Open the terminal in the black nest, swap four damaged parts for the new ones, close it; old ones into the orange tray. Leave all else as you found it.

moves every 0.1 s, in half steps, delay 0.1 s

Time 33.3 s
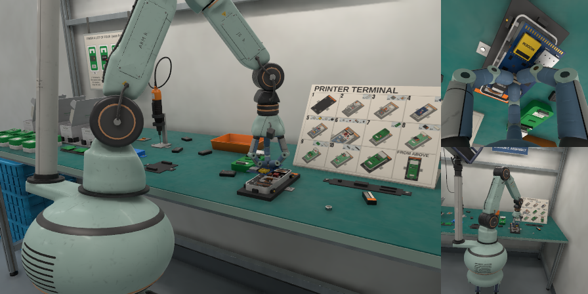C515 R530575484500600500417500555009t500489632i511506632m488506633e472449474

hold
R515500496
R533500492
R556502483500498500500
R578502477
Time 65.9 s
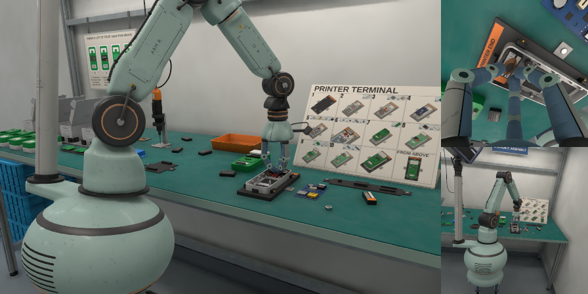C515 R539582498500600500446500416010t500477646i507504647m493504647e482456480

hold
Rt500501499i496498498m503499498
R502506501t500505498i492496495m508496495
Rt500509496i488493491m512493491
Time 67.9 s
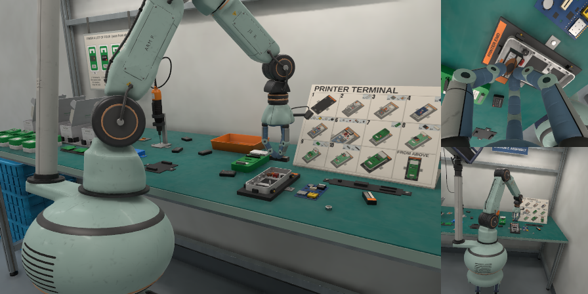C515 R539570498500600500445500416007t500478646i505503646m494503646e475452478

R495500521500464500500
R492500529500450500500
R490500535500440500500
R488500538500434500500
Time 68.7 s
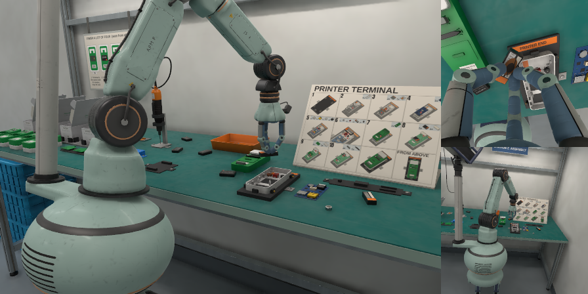C515 R534570512500600499527499404007t500478646i505503646m494503646e474453482

R487500540502430501500
R487500540502430501500
R488500541501430498500
R488500541501430498500
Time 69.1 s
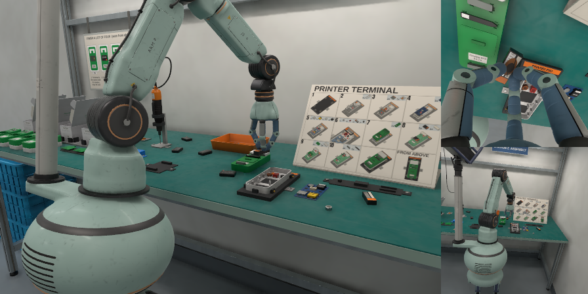C515 R532570521500600500573499432007t500478646i505503646m494503646e474454485

R487500540500430500500
R488500541500430500500
R488500541500430500500
R487500540500430500500
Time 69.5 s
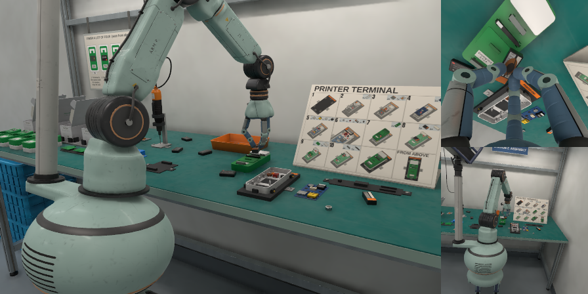C515 R529570530501600500598499479007t500478646i505503646m494503646e473455488

R488498541500430500500
R488498541500428500500
R488500541500428500500
R487500540500430500500
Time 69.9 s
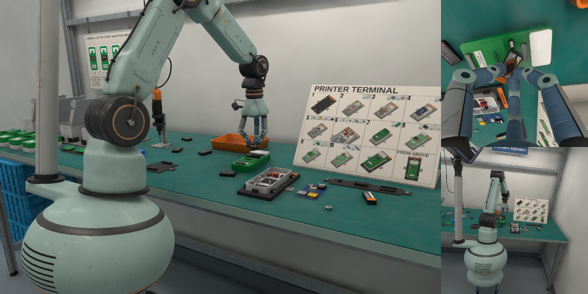C515 R526570539501600500594499534007t500478646i505503646m494503646e473456492

R487500540500430500500
R489500539500430500500
R488500541500428500500
R488500541500430500500
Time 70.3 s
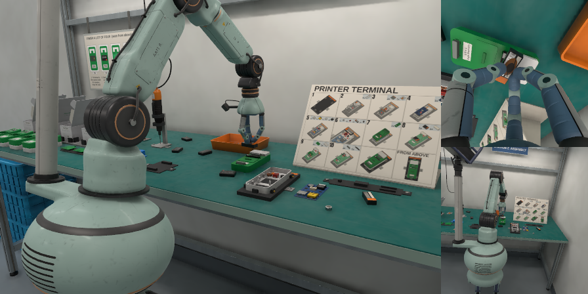C515 R523570548501600500563499577007t500478646i505503646m494503646e473458495

R488500541500430500500
R487500540500430500500
R487500540500430500500
R488500541498430499500
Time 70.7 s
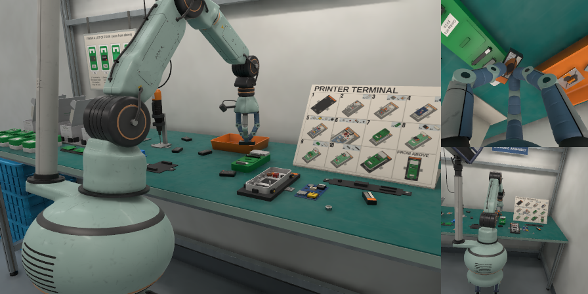C515 R520570557501600501514499599007t500478646i505503646m494503646e473461500

R488500541498428499500
R488500541500428500500
R488498541500430500500
R487500540500428500500
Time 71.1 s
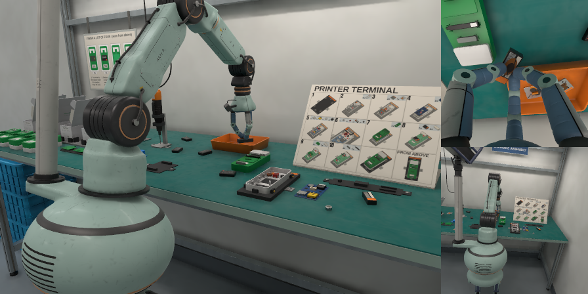C515 R518570566501600500460500592007t500478646i505503646m494503646e473464504

R487500540500430500500
R488500541500430500500
R488500541498430499500
R485500541498428499500
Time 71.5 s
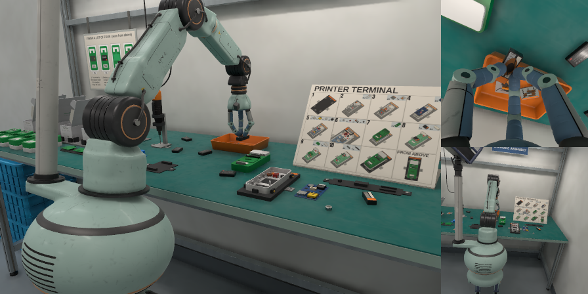C515 R515570575501600500419501558007t500478646i505503646m494503646e473468509

R487500540500428500500
R488500541500430500500
R489500539500430500500
R488500541500432500500
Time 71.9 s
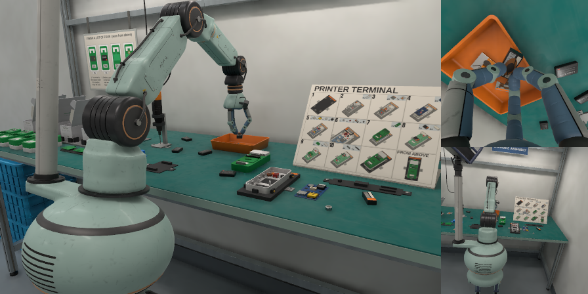C515 R512570584501600499400501507007t500478646i505503646m494503646e472472514

R489500536501438498500
R491500530501446498500
R492498521500460500500
R495500514500474500500
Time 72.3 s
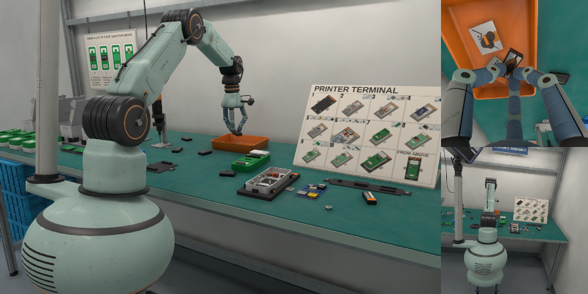C515 R509570591502600500407502463007t500478646i505503646m494503646e472477518

R498502506500488500500
R500500503
hold
hold
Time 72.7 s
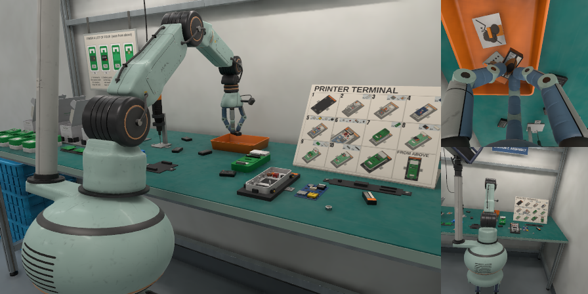C515 R509570593502600500411501455007t500478646i505503646m494503646e472478520

R501510498
R501524498
R501540498
R501550498
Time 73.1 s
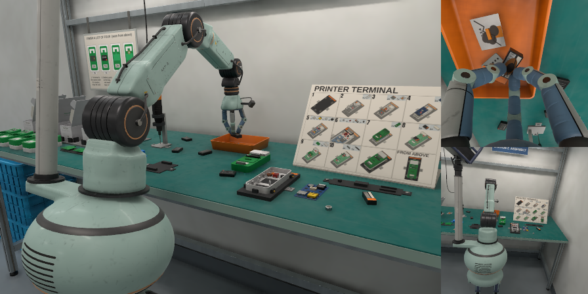C515 R509574592502600500411501455007t500478646i505503646m494503646e472479520

R500548500
R500538500
R500526500
R500516500
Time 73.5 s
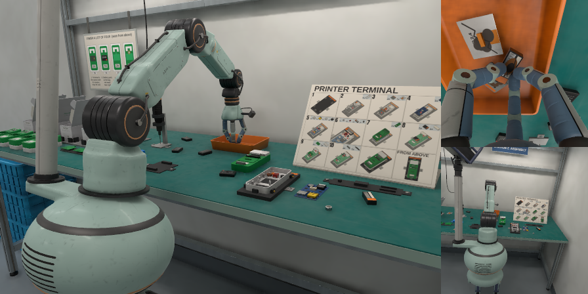C515 R509583592501600500411501455007t500478646i505503646m494503646e473483522

hold
hold
hold
R500500500500500500500
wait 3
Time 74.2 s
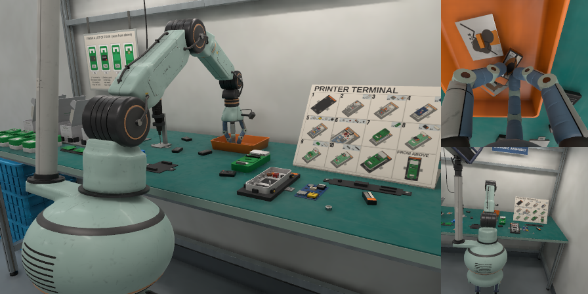C515 R509584592502600500411502455007t500478646i505503646m494503646e473483522

Ri489494493m511494493
Rt500505498i498499497m502499497
Rt500500499i510506500m490506500
Rt500497500i517509500m484509500
Rm485508501
Ri510505501
Rt500498501m496502501
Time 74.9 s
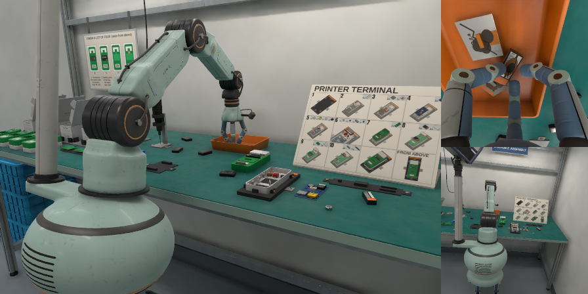C515 R509584592502600500411502455027t500476646i518510646m482510646e473483523

Ri503502501
Ri503503501
hold
hold
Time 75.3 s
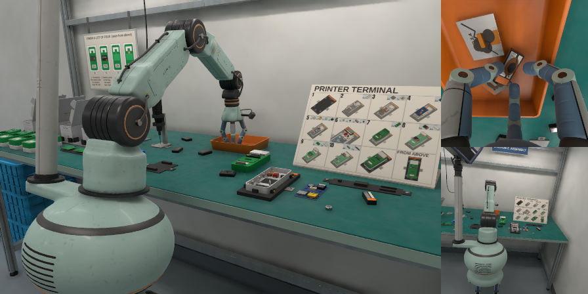C515 R509584593502600500411502455033t500475647i521511646m478512647e473483523

R500496500
R498486499t500501500i502502501
R498470499
R500460500i499500500
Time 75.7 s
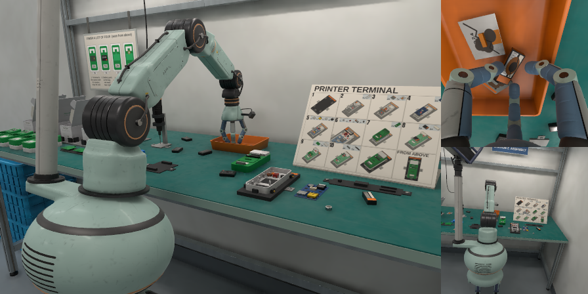C515 R509583592502600500411502455035t500475647i522513647m478512647e473482522

R500460500
R500468500
R502484501
Ri500499500
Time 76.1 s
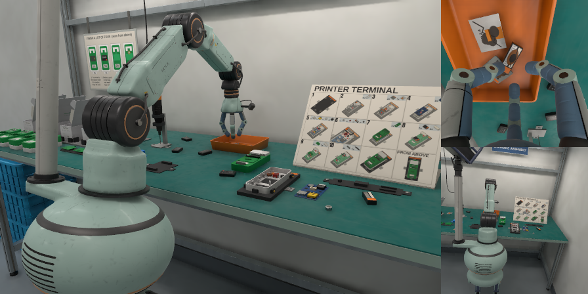C515 R509574592502600500411502455034t500475647i522513647m478512647e472479520

hold
hold
R502500484498504499500t500510500i491495500m509495500
R508500464498510499500t500513500i489494500m511494500
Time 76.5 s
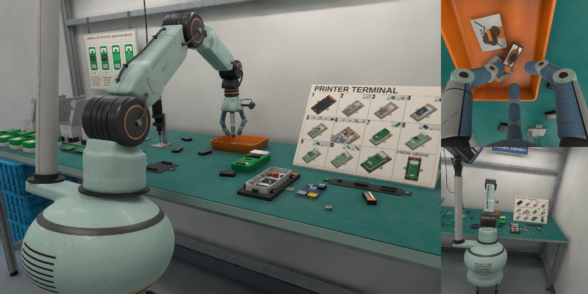C515 R509574592502600500411502455034t500475647i522513647m478512647e472479520

R516498440500520500500t500503499i497498499m503499499
R520498416500528503500t500506497i492495496m508496496
R524498397500532503500t500503499i497498499m503498499
R528498385500536500500t500508498i492496497m508495497
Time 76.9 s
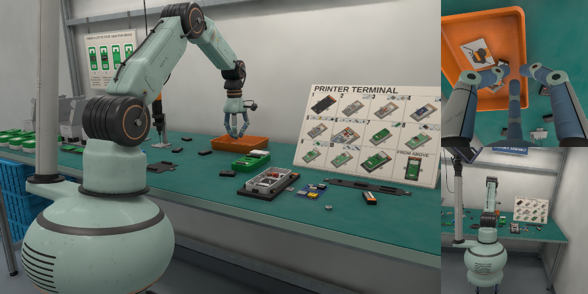C515 R513574580502600500405501468017t500484646i514508646m486508646e473472513

R530498379500538500500t500508498i490495496m509494496
R527498379499538502500t500508496i490494494m510494494
R527500382499538502500t500497502i502501502m497502502
R527500382497538500500t500498501i501501501m499501501
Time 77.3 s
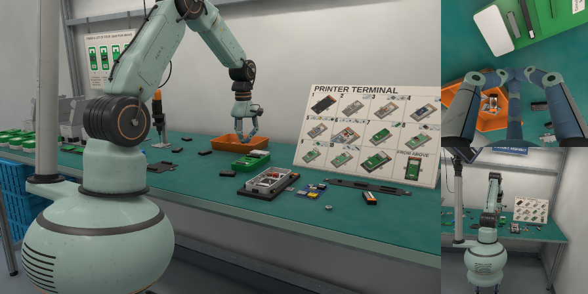C515 R519574554501600500400501497000t500492644i506504643m493503643e473461499

R529498380497538500500t500497501i503502502m497502502
R530498382499536502500t500502499i498499499m503499499
R529500380499538502500t500506497i493496496m507496496
R527500382497538500500t500508497i491495495m509495495
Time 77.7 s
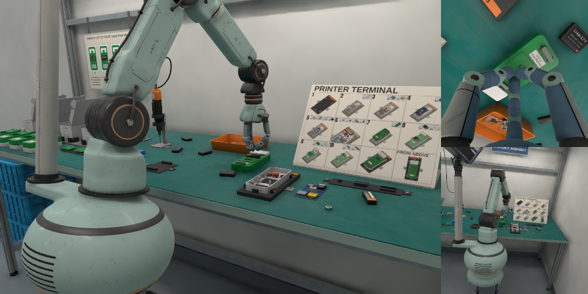C515 R525574527500600500403500525004t500490645i508505645m492505645e472454488

R527502394497534500500
R523506406497530500500t500496502i504502503m496502503
R518512434497520500500
R511514461498512499500t500496502
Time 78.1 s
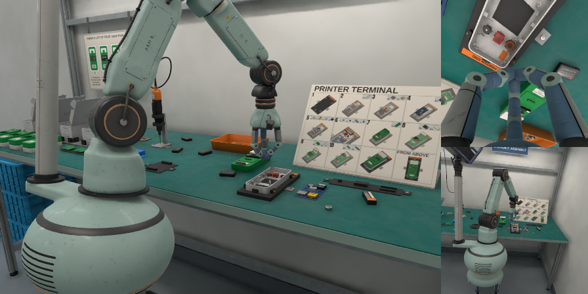C515 R531574503499600500413499550000t500492645i507504644m493504644e473452480

R504508483
R501502496
hold
hold
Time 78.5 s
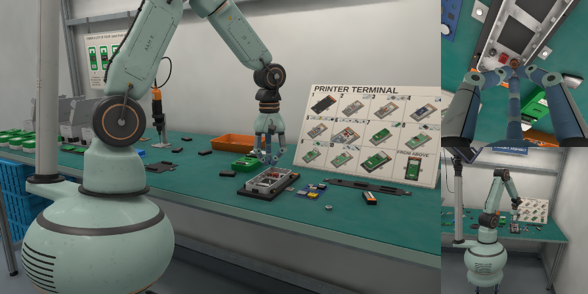C515 R532576498500600500416500555007t500488647i510505647m490505646e475452479

R499510502
R499522502
R502530501500502500500
R502530501
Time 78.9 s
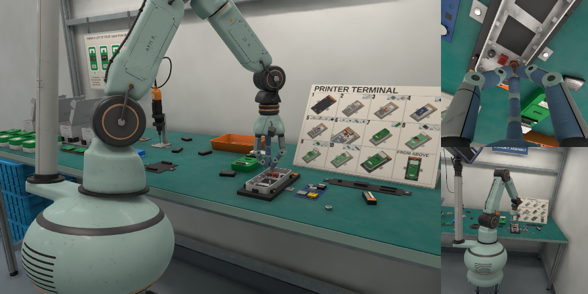C515 R532578498500600499416500554007t500488647i510506647m490505646e476453479

R502522501
R500512500
R500510500m500501500
R499510502i501501500
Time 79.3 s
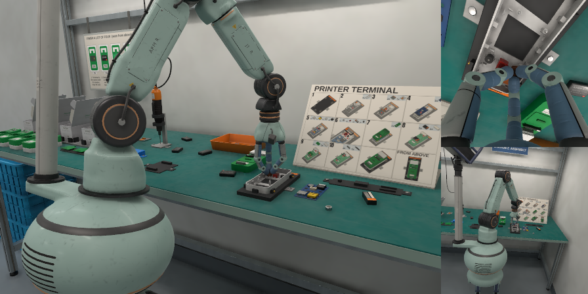C515 R533583498500600499417500555006t500490646i510505646m490505646e479455481

R499508502t500497501i501502500
Rt500496502i501503501m499503501
Rt500495502i501504502m498504502
hold
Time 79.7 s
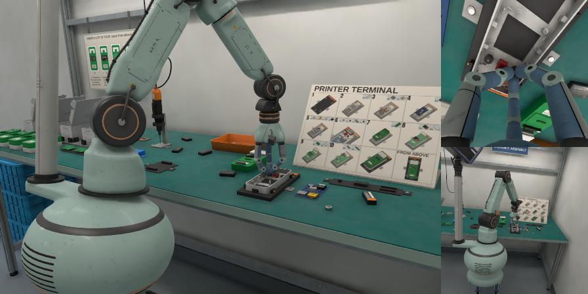C515 R533583499500600500417500555004t500491645i510504645m491504645e479455481

Rt500501502i497501502m503501502
Rt500502501i496500501m503500501
Rt500503501m504500501
Rt500505500i494499500m506499500
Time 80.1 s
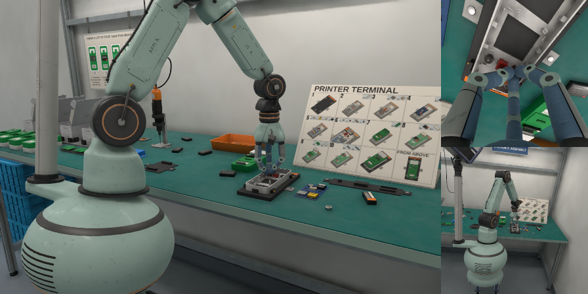C515 R533583499500600500417500555003t500491647i509503647m491503647e479455481

R500510500t500505497i492497496m508497496
Rt500511494i485493491m515493491
Rt500515492i480490487m520490487
Rt500515492
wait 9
R500506500
R500502500
R500498500
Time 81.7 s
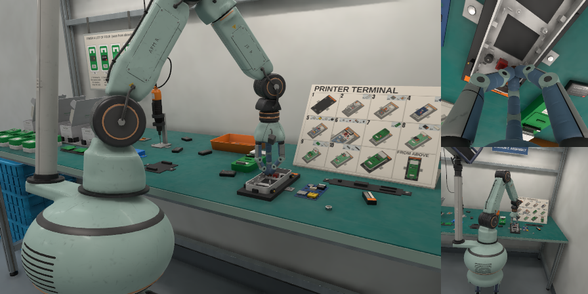C515 R533583499500600500417500555001t500493647i509503647m492503647e479455481

R500494500
R500488500
R500480500
R500468500
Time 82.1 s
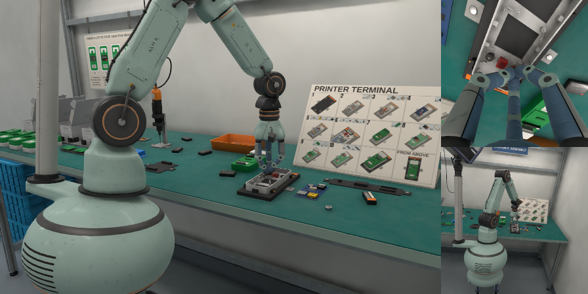C515 R533581499500600500417500555000t500493647i508503648m492503648e478454480

R500458500
R498460499
R498470499
R500484500
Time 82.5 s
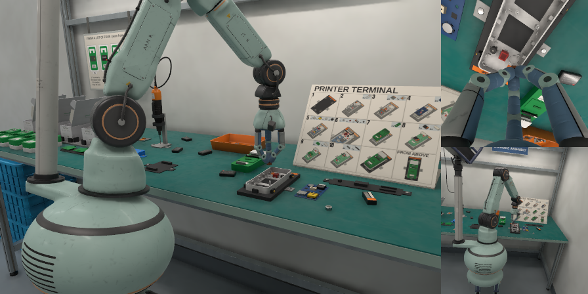C515 R532573498500600500417500555000t500493647i508503648m492503648e473451478

hold
hold
R501500513500502500500
R496500529500504500500
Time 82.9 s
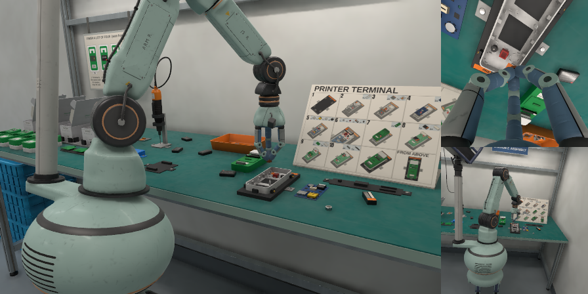C515 R532572499500600500417500555000t500493647i508503648m492503648e472450478

R493500551500508500500
R493500571500514500500
R489502591500516500500
R487500604501518498500
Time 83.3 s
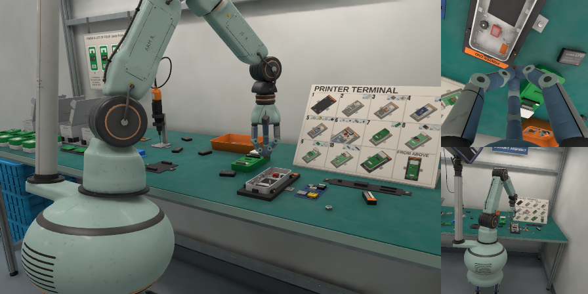C515 R531572512500600499421500562000t500493647i508503648m492503648e473452481

R487500611503520500500
R487500608502520501500
R487502608502518501500
R487502611503518500500
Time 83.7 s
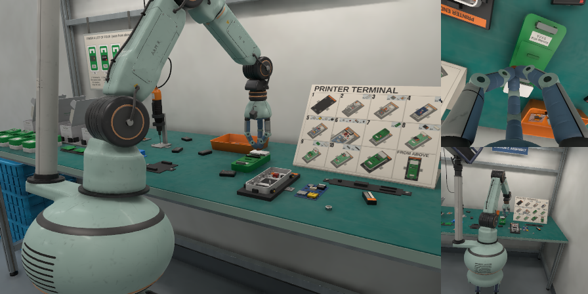C515 R528572536500600499431501573000t500493647i508504648m492503648e474456490

R487500611503520500500
R488500610502520501500
R488500610502520501500
R488500607503518500500
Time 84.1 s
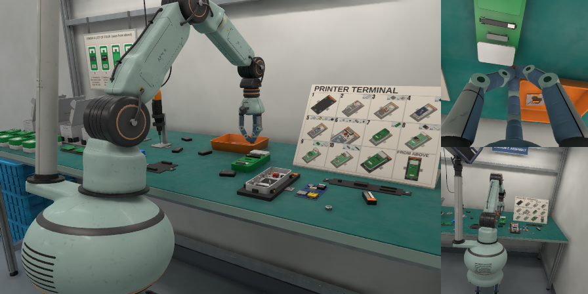C515 R525572560500600499443501582000t500493647i508504648m492503648e476464502

R489500595501516498500
R490502579501514498500
R494502557503510500500
R497500535502506501500
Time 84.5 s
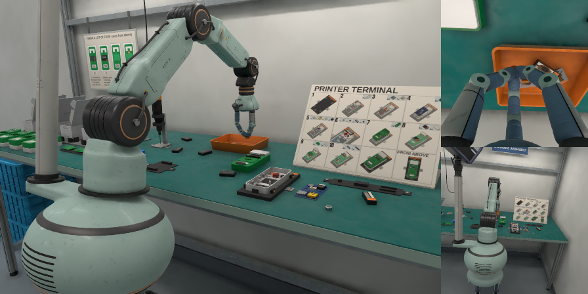C515 R522572580500600499453501588000t500493647i508504648m492503648e477475513

R497498518502504501500
hold
R500500500
hold
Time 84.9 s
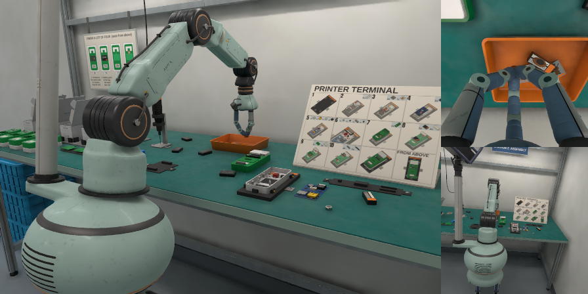C515 R522572583500600500455500589000t500493647i508504648m492503648e478478516

R500502500
R500510497
R498522496501498498500
R498540496
